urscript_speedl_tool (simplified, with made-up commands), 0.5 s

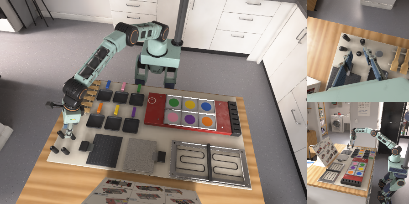R -383 786 375, -39 91 -16, -39 0 92, 42. Base. Camera 892, 3 82 57, 100 -4 0

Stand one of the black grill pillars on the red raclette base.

speedl(in_tool([-0.038, 0.000, 0.081, 0.00, 0.00, 0.00]), a=5)
rq_move(178)
set_base([0.000, 0.000, 0.000])
